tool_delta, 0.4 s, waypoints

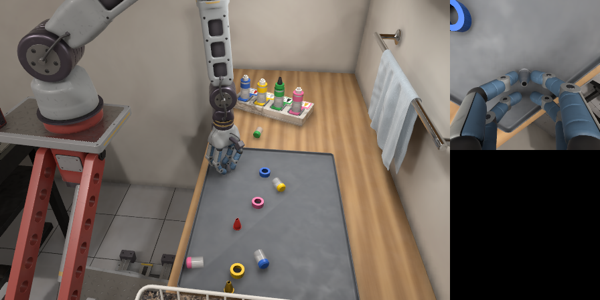R -12 719 874, 0 100 0, -80 0 -60, 16, tips 18 -17 147, 18 16 147, -18 16 146, -18 -13 147. Base. Camera 739, -1 60 80, 100 1 0

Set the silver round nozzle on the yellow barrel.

R500500500500500500501t500499500i500499500m500493500r500508500 B500500500
